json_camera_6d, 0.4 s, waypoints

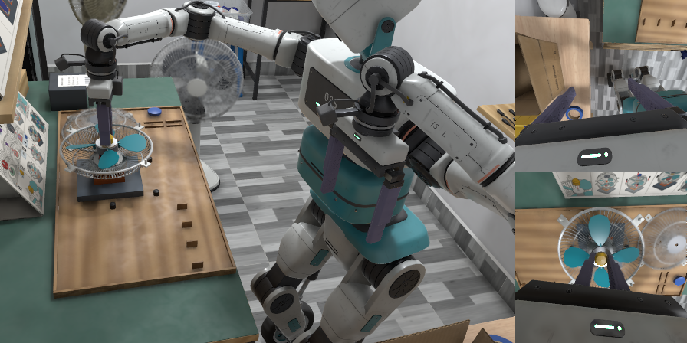R -373 -87 1295, -11 81 58, -11 -59 80, 30. L 159 65 903, -10 81 58, -45 -56 70, 128. Base. Camera 865, 10 -81 -58
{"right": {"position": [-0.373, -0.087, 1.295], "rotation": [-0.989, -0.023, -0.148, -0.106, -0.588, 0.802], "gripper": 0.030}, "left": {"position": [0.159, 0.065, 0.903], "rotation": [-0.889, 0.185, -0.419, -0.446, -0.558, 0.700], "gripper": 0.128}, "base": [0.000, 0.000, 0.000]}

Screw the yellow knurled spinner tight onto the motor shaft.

{"right": {"position": [-0.373, -0.087, 1.296], "rotation": [-0.992, -0.125, -0.007, 0.067, -0.575, 0.815], "gripper": 0.001}, "left": {"position": [0.159, 0.065, 0.903], "rotation": [-0.889, 0.185, -0.419, -0.446, -0.558, 0.700], "gripper": 0.128}, "base": [0.000, 0.000, 0.000]}
